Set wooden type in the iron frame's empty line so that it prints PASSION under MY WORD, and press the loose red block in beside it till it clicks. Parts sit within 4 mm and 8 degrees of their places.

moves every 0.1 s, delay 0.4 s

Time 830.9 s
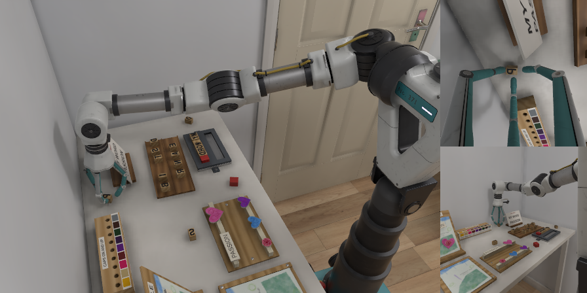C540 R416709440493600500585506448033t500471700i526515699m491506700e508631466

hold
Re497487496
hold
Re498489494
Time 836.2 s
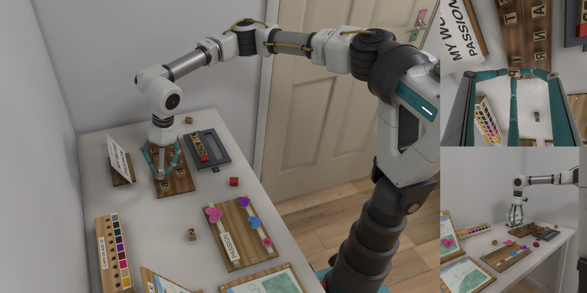C540 R459700457486599497591512461022t500480699i517511700m491506700e526618523

R544499571500492502500
R542499572500492503500
R540499571500492503500
R536500566500493502500
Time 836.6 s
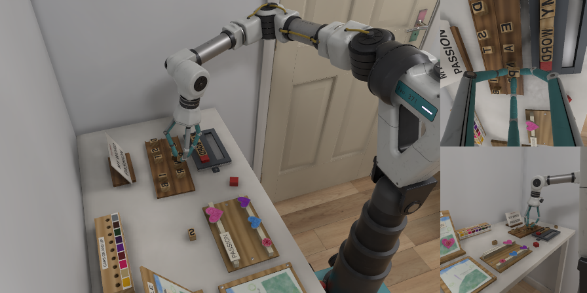C540 R474700478483598495594514469022t500480699i517511700m491506700e545613542

R531501556500494502500e552477515
R522502542
R515502528500497501500
R509501515
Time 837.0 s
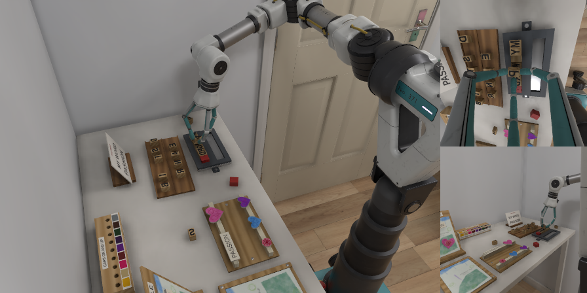C540 R487700501481598493596517477022t500480699i517511700m491506700e567604554

hold
hold
hold
hold
